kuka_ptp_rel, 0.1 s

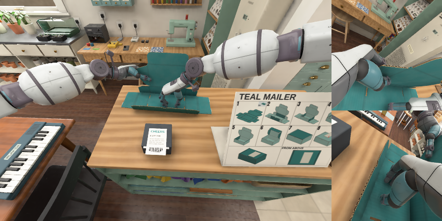R joints 131 33 -125 100 120 -31 -36, 693 -14 24, 0 -5 -100, 16 99 -5, 37, tips 22 29 153, 30 87 154, 5 87 154. L joints 96 55 -80 96 115 -28 47, 796 116 125, -14 -92 -38, -96 3 27, 0, tips 21 -51 152, 33 -65 153, 6 -74 154. Torso joints 446. Base. Head 2 49. Camera 205 2 520, 66 2 -75, 3 -100 0

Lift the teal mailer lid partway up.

R: GRIP(49.0)
L: PTP_REL {A1 -0.10, A2 -0.01, A3 0.07, A4 -0.02, A5 -0.02, A6 0.00, A7 -0.04}
L: SET_index({index_x -0.1, index_y 1.0, index_z -0.3})
L: SET_middle({middle_x 0.5, middle_y -1.5, middle_z 1.2})
